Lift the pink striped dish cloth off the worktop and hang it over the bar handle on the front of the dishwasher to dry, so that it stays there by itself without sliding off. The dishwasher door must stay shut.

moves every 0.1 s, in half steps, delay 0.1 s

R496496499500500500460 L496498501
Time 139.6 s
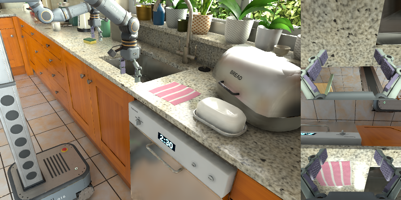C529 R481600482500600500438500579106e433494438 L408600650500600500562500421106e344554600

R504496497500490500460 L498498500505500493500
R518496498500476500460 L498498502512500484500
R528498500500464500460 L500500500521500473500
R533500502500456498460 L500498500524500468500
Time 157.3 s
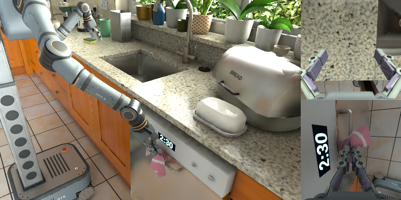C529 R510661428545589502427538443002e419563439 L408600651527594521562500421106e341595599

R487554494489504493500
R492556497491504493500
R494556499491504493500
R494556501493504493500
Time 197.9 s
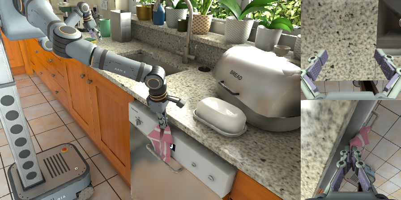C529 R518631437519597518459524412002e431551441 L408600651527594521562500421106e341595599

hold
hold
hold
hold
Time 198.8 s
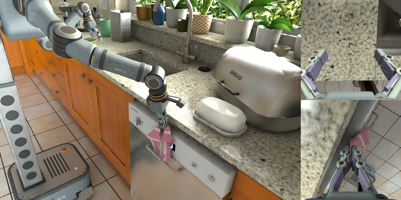C529 R518631437519597518459524412002e431551441 L408600651527594521562500421106e341595599

R481498496
R475500495504498501500
R473502494506498501500
R473506498
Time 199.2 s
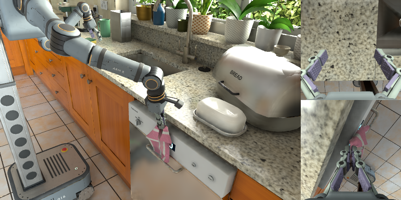C529 R516631437519596519459525412002e430549439 L408600651527594521562500421106e341595599

R478510501506500499500
R481512507506500499500
R483514508506502499500
R485514510506502499500
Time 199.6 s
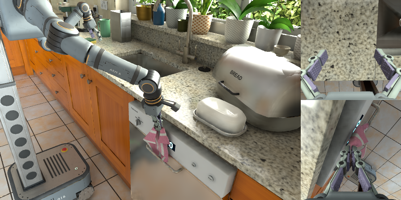C529 R513634437519596522459528413002e429547438 L408600651527594521562500421106e341595599

R485514510
R489510508504500497500
hold
hold
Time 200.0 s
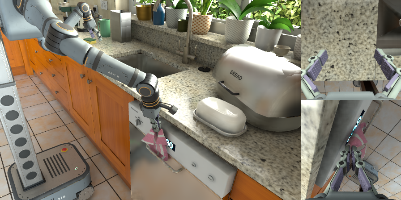C529 R512636438520595524458530414002e428547437 L408600651527594521562500421106e341595599

R494496501
hold
hold
R496496501
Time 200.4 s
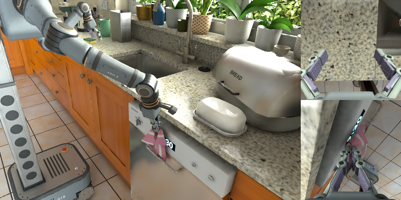C529 R512636438520595525459531414002e428547437 L408600651527594521562500421106e341595599

hold
hold
hold
hold
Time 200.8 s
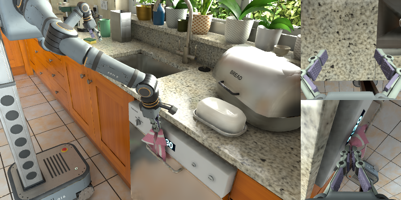C529 R512636438520595525459531414002e428547437 L408600651527594521562500421106e341595599

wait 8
R498508498500510498500
R499520494501518496500
R503530492501526494500
R503534490503528492500
R503536492503530492500
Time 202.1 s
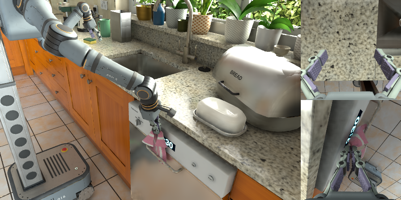C529 R512639437523594523453532418002e427549437 L408600651527594521562500421106e341595599

R499538492503532492500
R495540495501534490500
R493542495501536490500
R489542495500536488500
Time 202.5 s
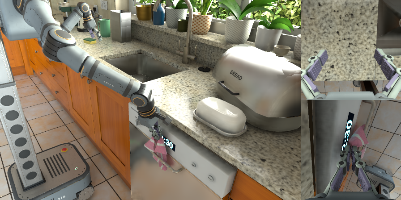C529 R513647436532593519439536429002e424554437 L408600651527594521562500421106e341595599

R487542492501536490500
R480540489499530490500
R476540485497520492500
R471538482495512495500
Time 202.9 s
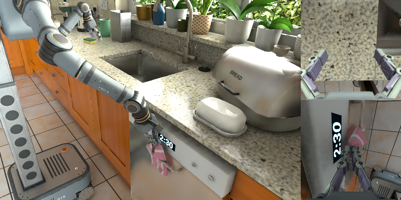C529 R511654435540591512429539442002e420557436 L408600651527594521562500421106e341595599

R467538478495506495500
R469538478495504497500
R471542482495504497500
R480546489
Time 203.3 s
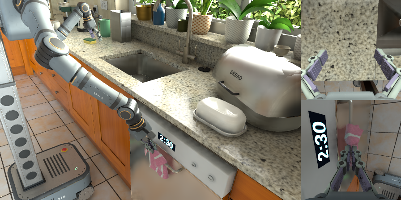C529 R506661431543590508428540443002e417561437 L408600651527594521562500421106e341595599

R487550494496502499500
R492552497496502499500
R494554499
R494554499495502497500
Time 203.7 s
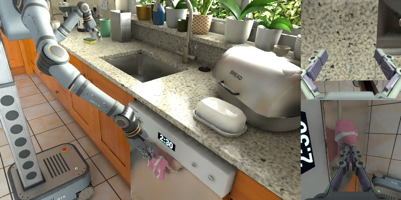C529 R505669430544590506427539444002e416568440 L408600651527594521562500421106e341595599

R494550499
R494536501
hold
hold
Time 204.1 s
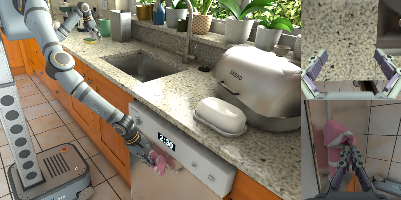C529 R504678430545589504428540443002e419576450 L408600651527594521562500421106e341595599

hold
hold
hold
hold
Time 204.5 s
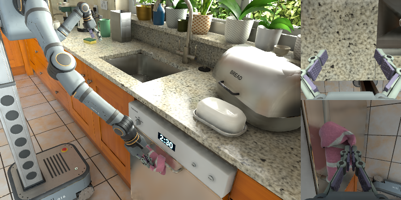C529 R504678430545589504428539443002e419576450 L408600651527594521562500421106e341595599

R500496500
hold
R500496500
hold
